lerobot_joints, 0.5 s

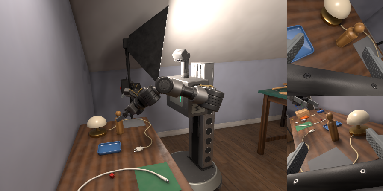R joints 55 33 -32 136 -52 -31 -85, 509 -46 165, 57 82 -7, 82 -57 0, 110. L joints 110 60 -89 81 -57 36 91, 634 355 185, 44 -71 -55, -73 -64 25, 110. Torso joints 502. Camera 809 1214 488, -30 -92 -24, -94 33 -5
{"right_j1.pos": 54.7, "right_j2.pos": 33.3, "right_j3.pos": -31.8, "right_j4.pos": 135.9, "right_j5.pos": -51.6, "right_j6.pos": -30.7, "right_j7.pos": -85.2, "right_grip.pos": 100, "left_j1.pos": 110.3, "left_j2.pos": 60.2, "left_j3.pos": -88.9, "left_j4.pos": 81.3, "left_j5.pos": -56.7, "left_j6.pos": 35.8, "left_j7.pos": 90.5, "left_grip.pos": 100, "t1.pos": 502.5}

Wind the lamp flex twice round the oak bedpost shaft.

{"right_j1.pos": 54.4, "right_j2.pos": 33.3, "right_j3.pos": -31.8, "right_j4.pos": 135.9, "right_j5.pos": -51.4, "right_j6.pos": -30.7, "right_j7.pos": -85.5, "right_grip.pos": 100, "left_j1.pos": 120.8, "left_j2.pos": 56.8, "left_j3.pos": -106.4, "left_j4.pos": 89.0, "left_j5.pos": -64.8, "left_j6.pos": 22.1, "left_j7.pos": 108.6, "left_grip.pos": 100, "t1.pos": 504.0}
